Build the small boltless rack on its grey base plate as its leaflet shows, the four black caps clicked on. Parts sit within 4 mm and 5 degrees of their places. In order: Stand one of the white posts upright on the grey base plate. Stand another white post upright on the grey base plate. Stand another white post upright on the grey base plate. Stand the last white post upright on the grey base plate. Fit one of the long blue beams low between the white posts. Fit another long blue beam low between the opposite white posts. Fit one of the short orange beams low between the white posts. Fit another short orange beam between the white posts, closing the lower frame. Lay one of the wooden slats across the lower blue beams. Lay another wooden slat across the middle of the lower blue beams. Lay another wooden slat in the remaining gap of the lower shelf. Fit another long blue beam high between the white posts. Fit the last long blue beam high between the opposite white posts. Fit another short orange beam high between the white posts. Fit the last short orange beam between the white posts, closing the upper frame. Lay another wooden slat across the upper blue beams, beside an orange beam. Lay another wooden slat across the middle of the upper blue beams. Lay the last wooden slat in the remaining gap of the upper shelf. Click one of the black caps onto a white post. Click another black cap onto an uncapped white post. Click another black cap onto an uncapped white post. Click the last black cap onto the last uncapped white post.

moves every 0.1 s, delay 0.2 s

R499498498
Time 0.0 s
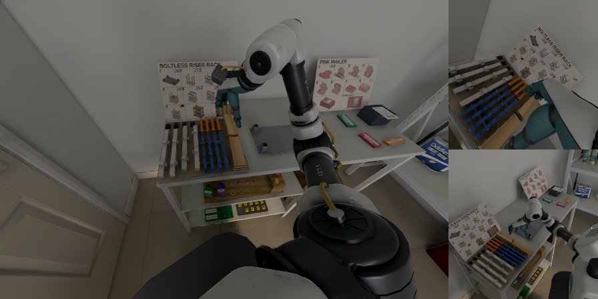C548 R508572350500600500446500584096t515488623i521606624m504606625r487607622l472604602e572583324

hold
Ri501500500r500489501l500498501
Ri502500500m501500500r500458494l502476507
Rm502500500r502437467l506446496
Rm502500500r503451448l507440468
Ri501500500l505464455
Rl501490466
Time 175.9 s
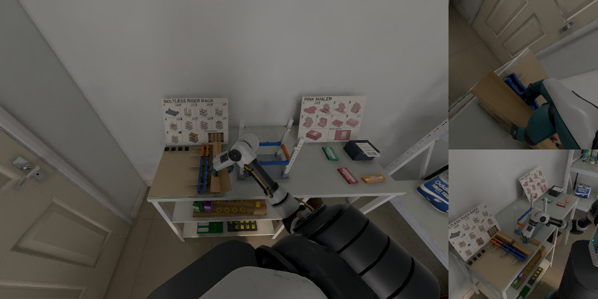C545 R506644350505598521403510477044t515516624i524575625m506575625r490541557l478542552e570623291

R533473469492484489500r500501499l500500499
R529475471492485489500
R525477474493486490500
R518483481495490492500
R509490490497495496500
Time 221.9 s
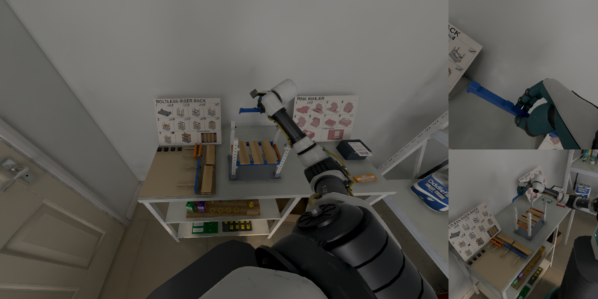C545 R549600418494596527497473596007t515535624i525557625m507558625r490543556l478542551e580596314

R481511488494499498500
R484516487
R492520488498500499500
R497518489
R500511493
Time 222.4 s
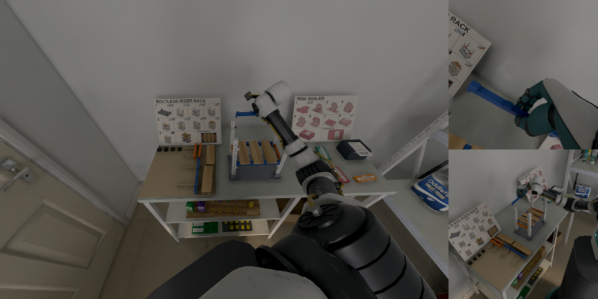C545 R543605414496598521496479598007t515535624i525557625m507558625r490543556l478542551e575601313

hold
hold
hold
hold
hold
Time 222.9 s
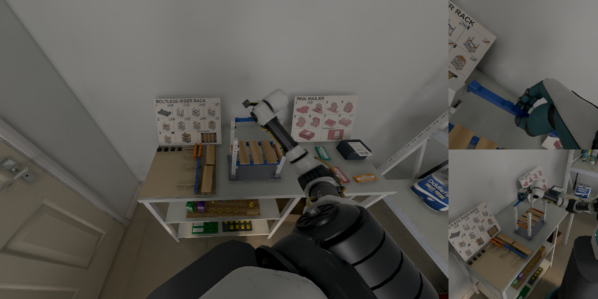C545 R543610412497598521496479598007t515535624i525557625m507558625r490543556l478542551e576602312

R500498498
hold
hold
R499498498
hold
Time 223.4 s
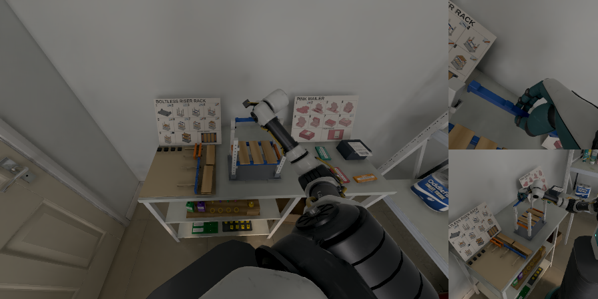C545 R543610412496598521496479598007t515535624i525557625m507558625r490543556l478542551e577602311

Rt504516494
hold
R501498497499501500500
R502498495498502500500
R501498494498501499500
R500498494499499499500
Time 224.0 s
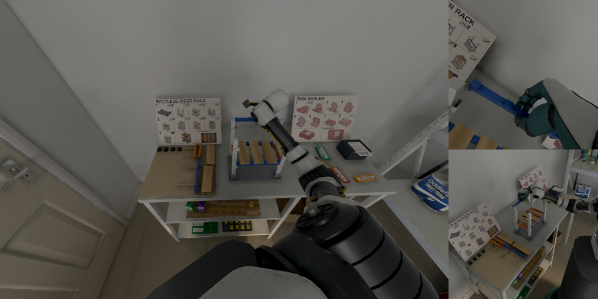C545 R544610411497598519498481598007t516535624i525557625m507558625r490543556l478542551e577602311

R500498494499498500500
R500498494500497500500
R498497495500497500500
R497498496
R496498496
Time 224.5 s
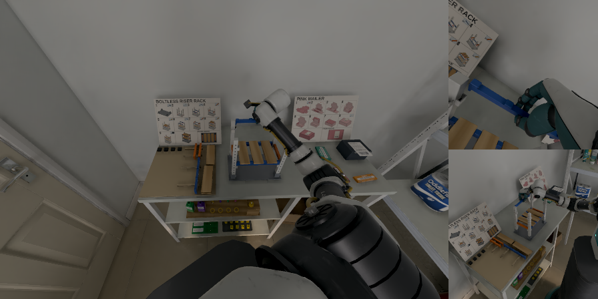C545 R544610409497598518494482598007t516535624i525557625m507558625r490543556l478542551e581600310

R496498496
R496498495
R498498495t503515495i497490496
R499499494500501500500
R500499493500502500500
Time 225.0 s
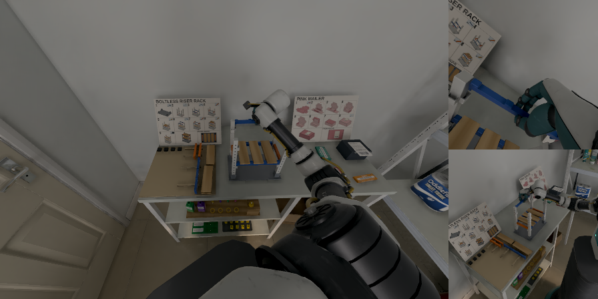C545 R543610407497598518494482598007t516535624i524557625m507558625r490543556l478542551e581600310

R499499493500503500500
R500498494500503500500
R500498495500503500500
R501499496500504500500
R500499497
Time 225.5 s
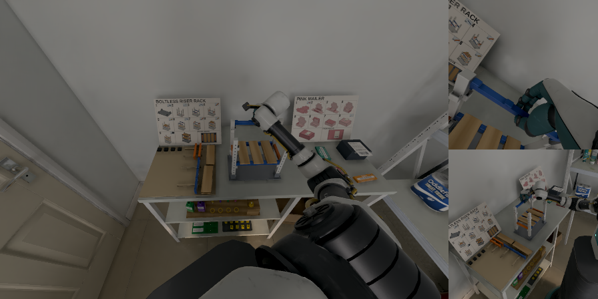C545 R543610405497598518498482598007t516535624i524557625m507558625r490543556l478542551e583600308

hold
hold
R499498499500499499500t502515495
R499498499500496499500
R499499499500495498500
R499501498
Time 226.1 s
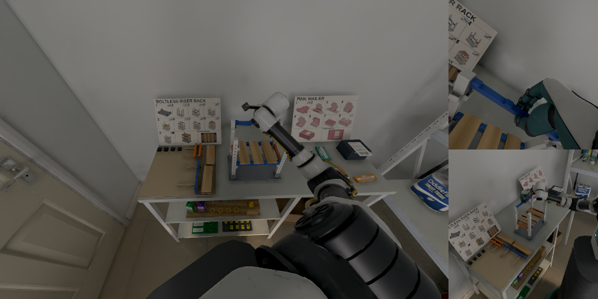C545 R543610404498598518500482598007t516535624i524557625m507558625r490543556l478542551e583601308

R499502498
R499503499
R499502499
R499501496
R499500494
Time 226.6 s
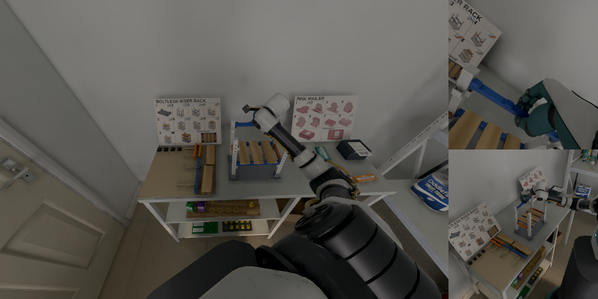C545 R543612404499598518496482598007t515535624i524557625m507558625r490543556l478542551e584601308

R500499493
R500498495498500500500
R500499499493500500500
R499500503489500500500
R498501505489500500500
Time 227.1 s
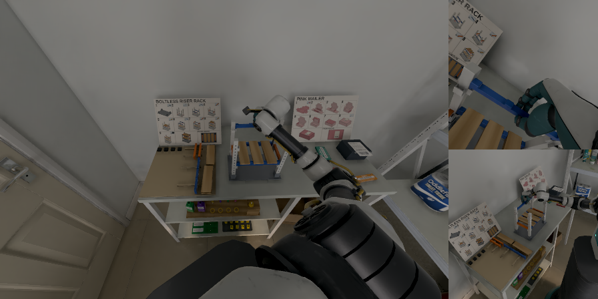C545 R543613402499599517496483598007t515535624i524557625m507558625r490543556l478542551e585600307

R498501504491500499500
R499500503492500499500
R499500503492500500500t501515495
R500501504490500500500
R499501504491500499500
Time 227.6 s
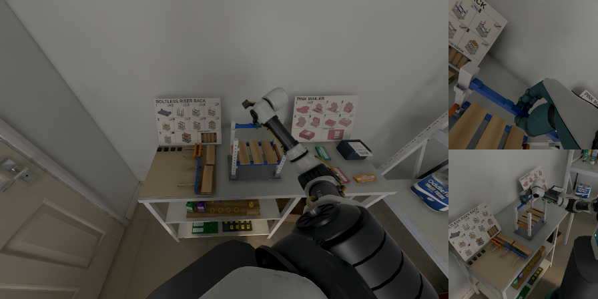C545 R543614404499600499496501600007t515535624i524557625m507558625r490543556l478542551e574602314

R499500502494500499500
hold
R500499498
hold
Rt501513496i499492497m499494497
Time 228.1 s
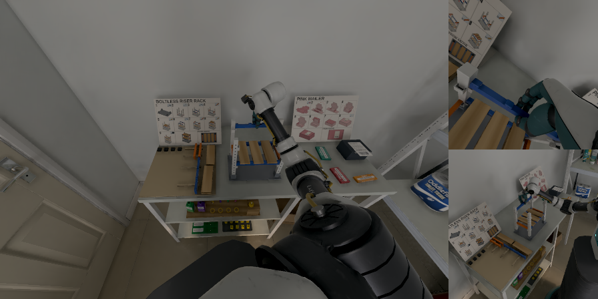C545 R543615405500600490496510599007t515535624i524557625m507558625r490543556l478542551e567601318

R499499498t500506499i499497499m500498499
Rt500499500i500501500m500501500
R499499497t500498500i500503500m500503500
Rt500496500i500505500m500505500
R500491498
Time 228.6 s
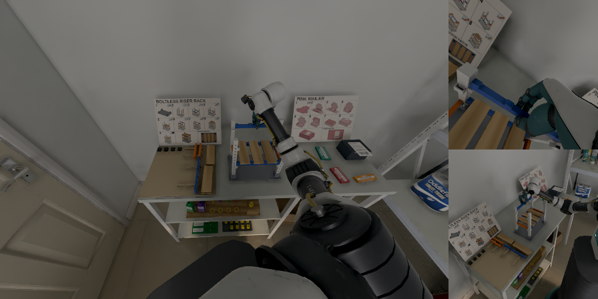C545 R543615405500600490496510599012t515533624i524560625m506560625r490543556l478542551e567601317

R499481499i500502500m500502500
R496471497500498500500i500501500r500499501l500499501
R491468494500495500500r500499502l501497503
R481471489500490499500i500501500m500501501r500498506l500499504
R471476484500486498500r500499504l501498504
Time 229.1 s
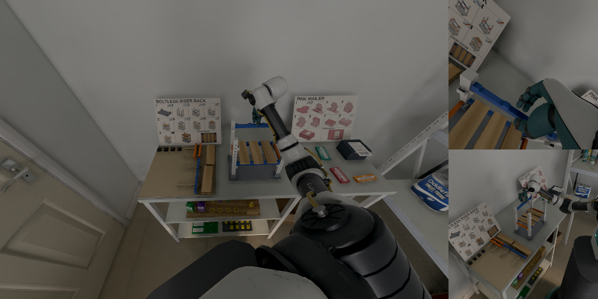C545 R542607404500600490493510599018t515530625i524563625m506563625r490542557l478541552e566599320

R463483480500482498500r500497504l501499505
R460488478500480498500r500498504
R460493478500480499500
R462495479500481499500l500500502
R464499480500481499500r500501501
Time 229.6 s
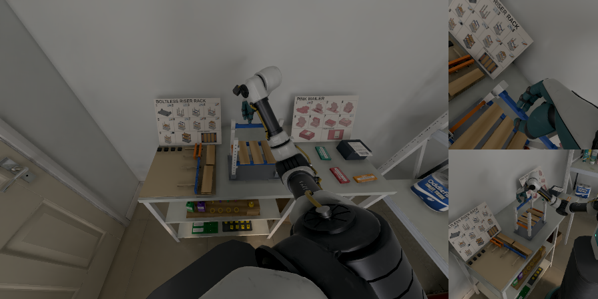C545 R525600395506599492464510593019t515530625i524564625m506564626r490539564l479539558e557601322

R465504481500481499500r500501501
R466510484499482499500r500501501
R467516486499482499500
R466523487498481499500
R465528488498480499500
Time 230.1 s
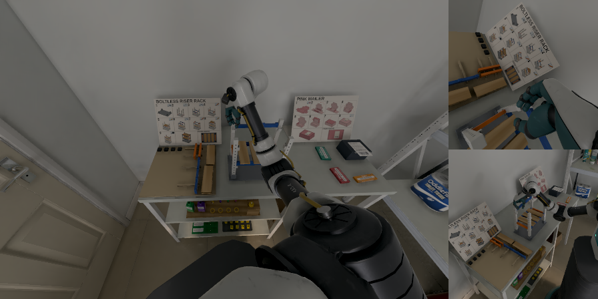C545 R510603388510599493440511579019t515530625i524564625m506564626r490540566l479539560e545606320

R464531488498479499500
R464531488498479499500
R465533487498480499500
R465534486498480499500
R466534485499479499500
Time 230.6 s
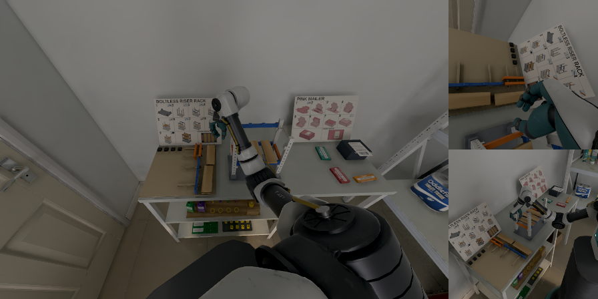C545 R494618383514599494417515554019t515530625i524564625m506564626r490540566l479539560e532612315

R466534484499479499500
R466534483499480499500
R466536482499480499500
R467536482499480499500
R468538482499480499500
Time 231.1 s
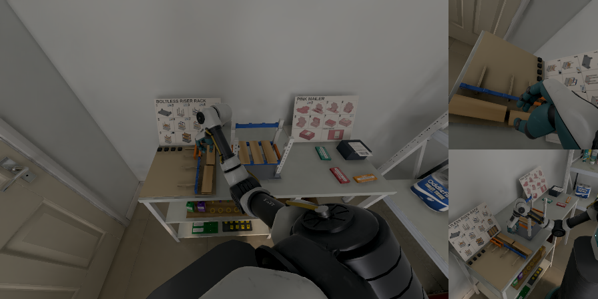C545 R477637375518598497404518520019t515530625i524564625m506564626r490540566l479539560e519616308

R471538483499482500500
R476538485500485500500
R485535490500490500500
R493530494
R498519498
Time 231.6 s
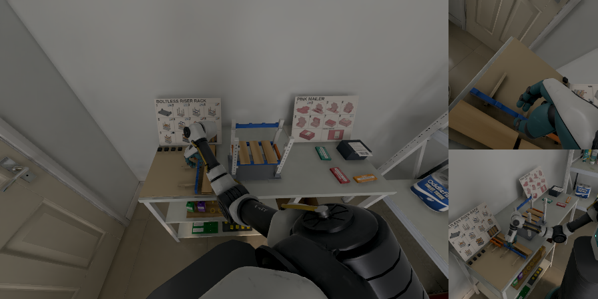C545 R466654369519598500402519497019t515530625i524564625m506564626r490540566l479539560e511617302

R499508498
hold
R500498498
hold
R500500499
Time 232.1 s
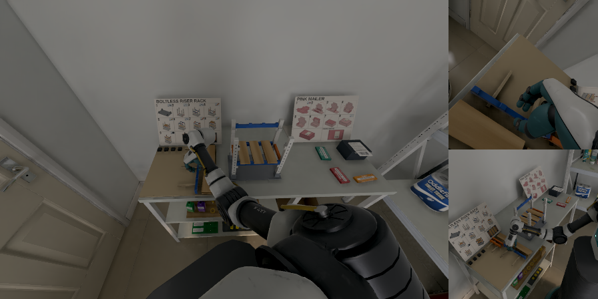C545 R466659369519598500402519496019t515530625i524564625m506564626r490540566l479539560e511618301

R500506500
R500512501
R500516501501499500500
R500516499
R500515499
R500512498t500506500i500495500m500494500
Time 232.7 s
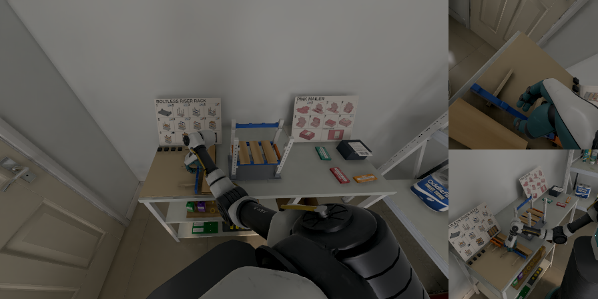C545 R466665369519598501402519495019t515530625i524564625m506564626r490540566l479539560e511618301

R499507499
R499503499t500506500i500495500m500494500
Rt500501500i500495500m500499500
Rt501504499i500499500m500498499
R500499498t501511496i499497498m499495497r500500499l500500499
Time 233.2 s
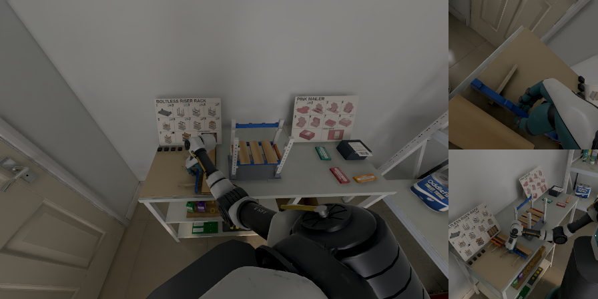C545 R466669370519598501402519495010t515533625i524558626m507558626r490540566l479539560e511618301

Rt502518494i499495498m499493497r500500497l501500497
Rt502519493i498492497m499492496
R500495499r500500497l501501497
R500486499t502517494m500491496r500500497l501501497
R500474499500501500500
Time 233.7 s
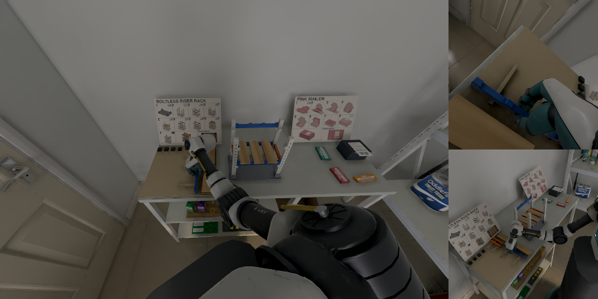C545 R466669369519598501402519495007t515536624i523558625m506558625r490540563l479539557e511618301

R500465499r500500497l500500498
R503459500501504501500
R508453502502508502500r500501497l500500498
R514448504502514503500
R519446504503517505500
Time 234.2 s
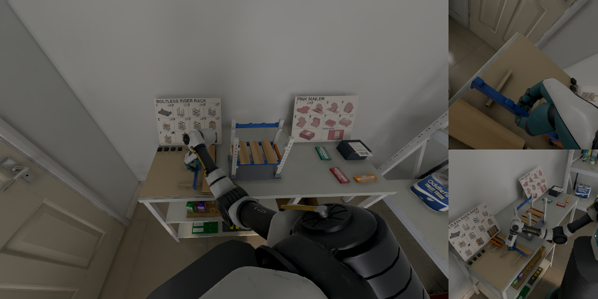C545 R466656370518598501402518498007t515536624i523559625m507558625r490540559l479540554e512618301

R521446503503519506500r499501499l500501499
R522447502504519506500
R522448500504520505500
R523449499504520506500t501516494r500501499l500501499
R523450498504519506500
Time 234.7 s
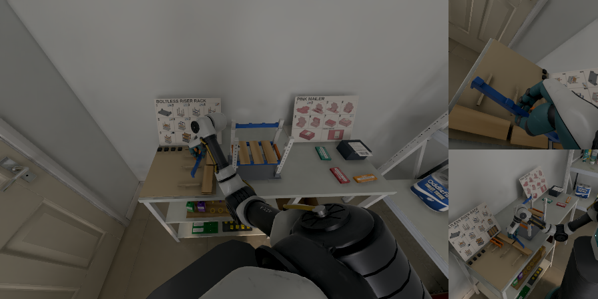C545 R475632372510599503404509527007t515536624i523559625m507558625r490542557l478541552e521620303

R524450497504519506500
R524450496505519506500
R525451495505519507500
R523454495505517507500
R522458494504516506500
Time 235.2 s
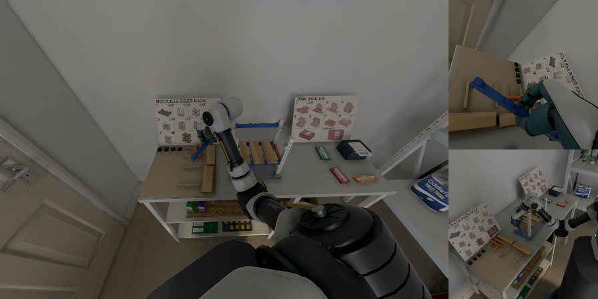C545 R486609372501600508417496556007t515536624i523559625m507558625r490542556l478542551e531618308

R517467495504513505500
R509480496
hold
hold
hold
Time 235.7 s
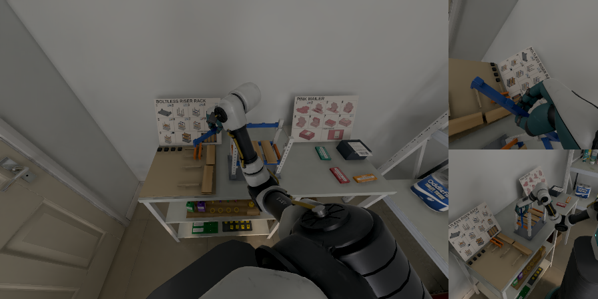C545 R494594370495599514431486571007t515536624i523559625m507558625r490542556l478542551e537616312

hold
B500501493
B502504479
B503508461
B505511445
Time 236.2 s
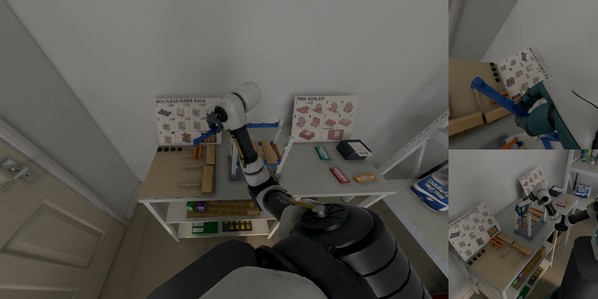C545 R494594370495599514431487571007t515536624i523559625m507558625r490542556l478542551e536616311

B506512434
B506513430
B506513432
B505512438
B504509450
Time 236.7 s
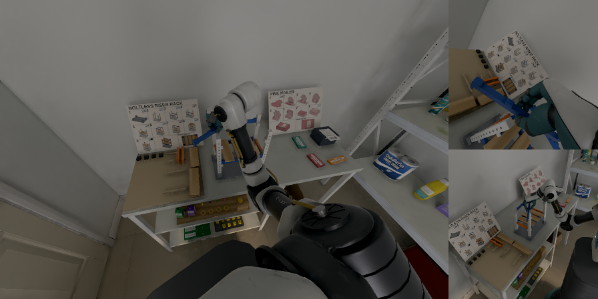C545 R494594370495599514431486571007t515536624i523559625m507558625r490542556l478542551e537616312

B503506466
B502503484
hold
hold
hold
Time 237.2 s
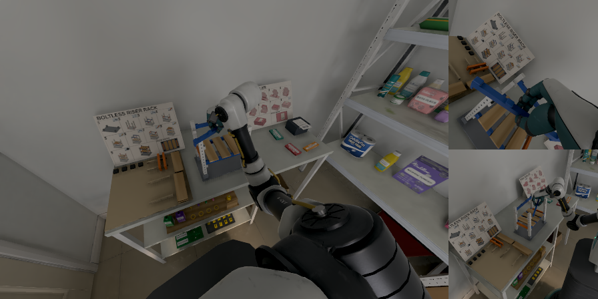C545 R494594370495599514431486571007t515536624i523559625m507558625r490542556l478542551e538616312

hold
hold
R504500497500504501500
R510503496501509502500
R516505495501513503500
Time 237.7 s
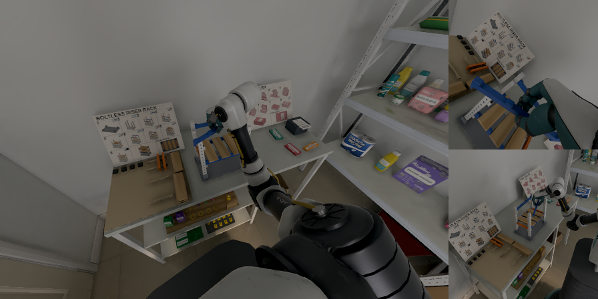C545 R495594370495599514432486572007t515536624i523559625m507558625r490542556l478542551e537616311

R518507495501514504500t500515495i499491497r500501500
R520509496501516504500
R520512498502516504500
R517517502502515504500
R512521507501512503500
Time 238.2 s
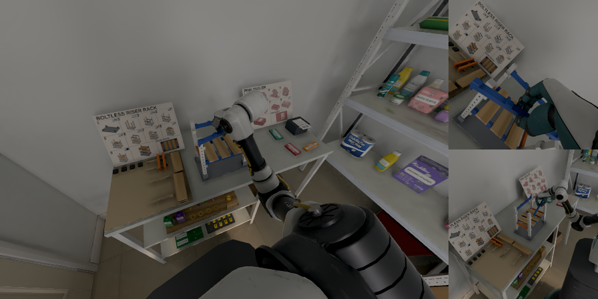C545 R503599369493598517452481586007t514536624i524558625m507558625r490543556l478542551e549620305

R505523510500508502500
R500521509
R497513505
hold
hold
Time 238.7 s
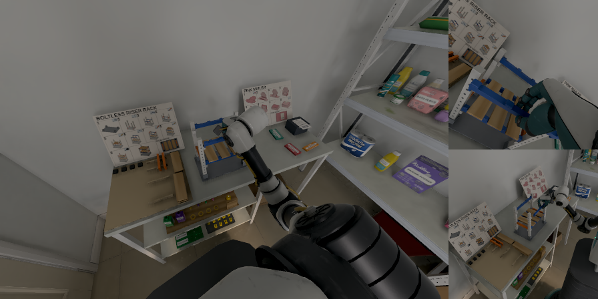C545 R506609373492598519463479590007t514536624i524558625m507558625r490543556l478542551e554624298

R499498499t502516495
hold
R499499500501501500500
R499499501501502500500
R499499502500503500500
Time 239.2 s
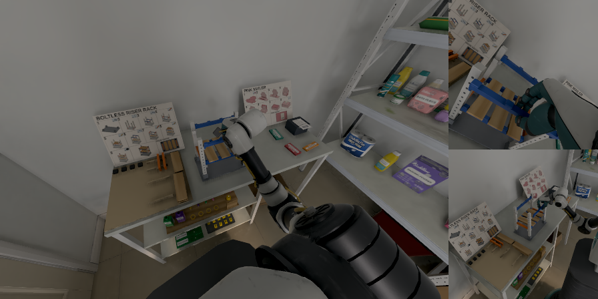C545 R506609374492598520463479591007t514536624i524558625m507558625r490543556l478542551e553624298

R500498502500504499500
R500498502500504499500
R498499502500504500500
R497499503500503500500
R497499503500503500500
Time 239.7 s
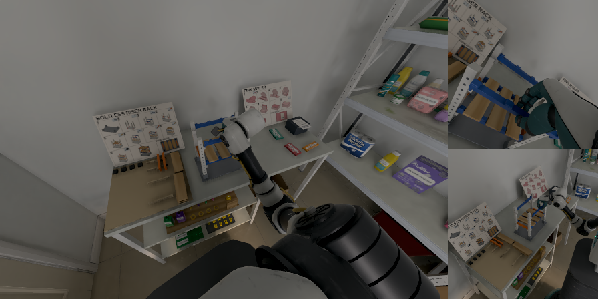C545 R506610375493598520469479593007t514536624i524558625m507558625r490543556l478542551e549625298

R497498502500503500500
R496498501
R495498500
R495499500
R496499500
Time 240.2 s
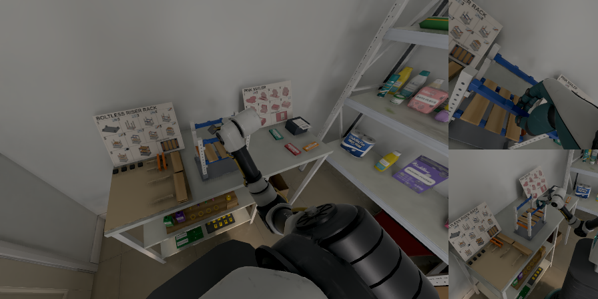C545 R505610376494598520471479594007t514536624i524558625m507558625r490543556l478542551e543625298

R496498502
R497498503501499500500
R497498504501498500500
R498499504500497500500
R499499504500496500500
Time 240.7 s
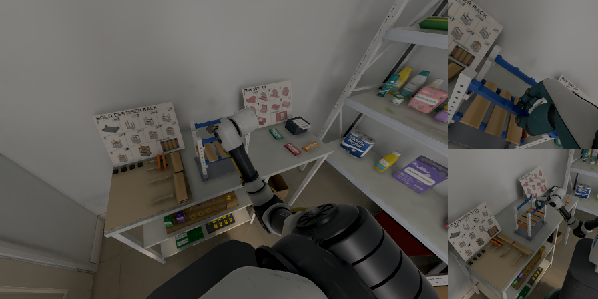C545 R504610378494598520470479593007t514536624i524558625m507558625r490543556l478542551e542625298

R500499504500495500500
Rt503516495
hold
hold
hold
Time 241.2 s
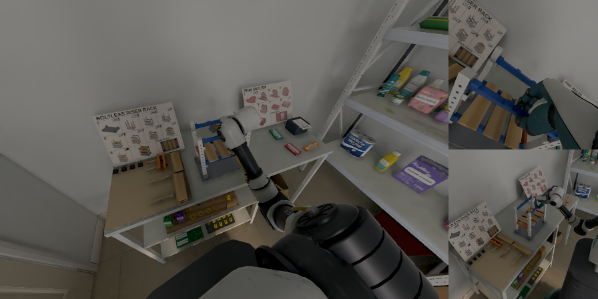C545 R504610380492598520465479591007t515536625i524558625m507558625r490543556l478542551e546624300

R499498498
R499499497499499499500
R499500497
R499501498500499500500
R499503499
R499503499
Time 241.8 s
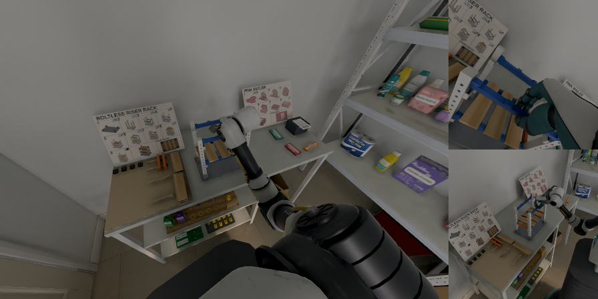C545 R504611379493598519464480591007t515536625i524558625m507558625r490543556l478542551e546624300

R500502497
R500500495
R501499494
R501499494
R500499497496500498500
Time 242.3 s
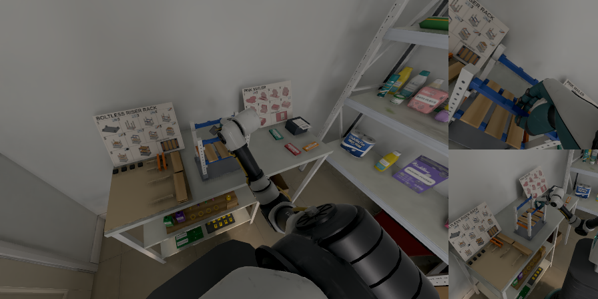C545 R504612379492598519464479591007t515536625i524558625m507558625r490543556l478542551e547625299

R498500501491500496500
R497500504489500495500
R497500504490500496500
R497500503492500497500
R498500502493500497500
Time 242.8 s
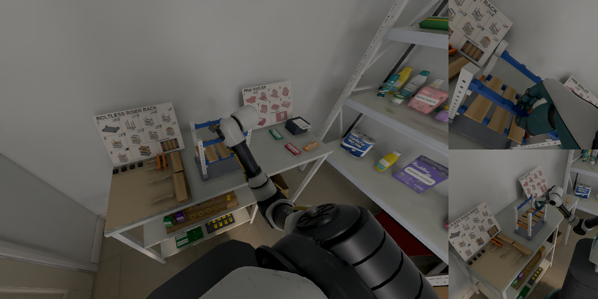C545 R504613379497600509464491593007t515536625i524558625m507558625r490543556l478542551e542622303

R497501502492500496500
R497501503491500496500
R497500503493500497500
hold
hold
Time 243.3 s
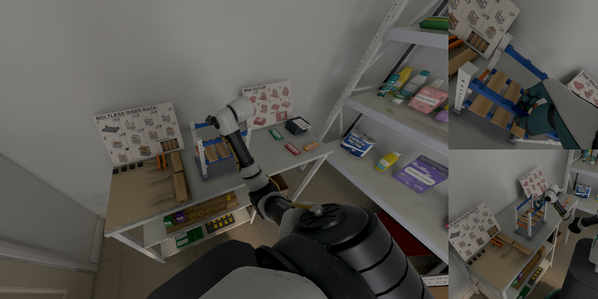C545 R503614380503600494463506593007t515536625i524558625m507558625r490543556l478542551e536618308

R500499498500500500500
hold
Rt501510497i499495498m499495498
R499499498t500502500i500499500m500499500
Rt500498500i500502500m500502500
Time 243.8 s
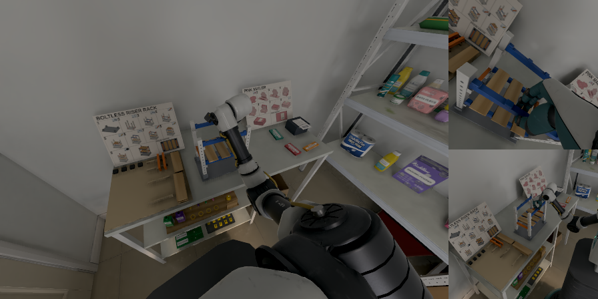C545 R503614380503600493463507593007t515536625i524558625m507558625r490543556l478542551e536618309

Rt500496500i500504500m500504500
R500496498t500494500i500506500m500506500r500499501l500499501
R500489498t501496500m500504500r500500503
R500480499i500502500r500498506l501498505
R499476502502499501500r500499503l501499504
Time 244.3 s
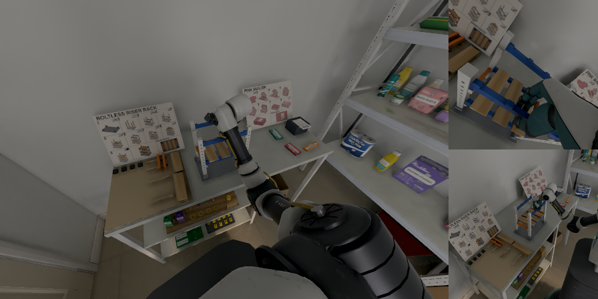C545 R503614380503600493463507593018t514530625i524563625m506563626r490543557l478541551e536618309

R499476505503496500500r500497504
R501479507504491500500r500498504l500500502
R502482507504488498500
R504486505504485497500l500500502
R504488502503484496500r500501501l500500502
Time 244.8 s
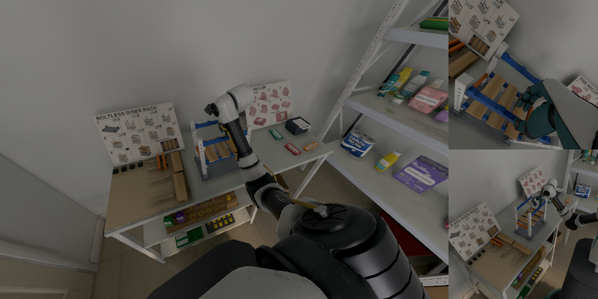C545 R504605383504600497457504590020t515529625i524564625m506564626r490539564l478540556e537613315

R504490500502485496500r500501501
R503492499501488496500
R501495499r500500501l501500501
R500497499500497499500
R499498498
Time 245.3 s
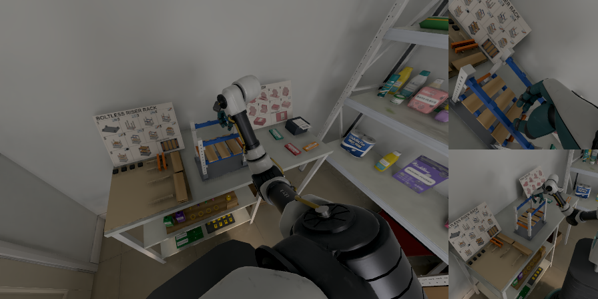C545 R506601384510599502437504578020t515529625i524564625m506564626r490540566l478540559e540609318

hold
hold
B501500505
B502499515
B503498528
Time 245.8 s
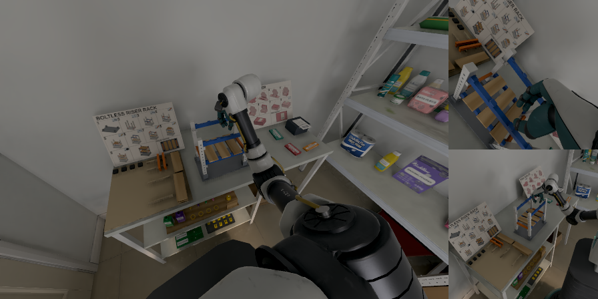C545 R506600384510599502437505577020t515529625i524564625m506564626r490540566l479540559e540609318

B504498540
B506497552
B507497562
B508496570
B509496575
